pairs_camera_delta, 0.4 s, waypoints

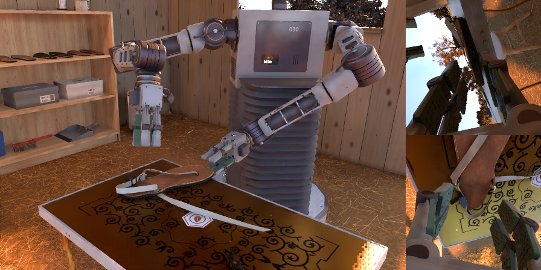R -153 15 951, -3 100 -3, 46 -1 -89, 64. L 29 86 1069, -65 41 -64, 14 89 43, 30. Camera 1056, 2 -94 -33

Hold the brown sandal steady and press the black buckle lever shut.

R: position x=-25 y=+21 z=-13 rotation rx=+5.0 ry=-7.9 rz=+8.2 grip=-9 | L: position x=-17 y=+13 z=-14 rotation rx=+0.1 ry=+0.1 rz=-0.1 grip=-22
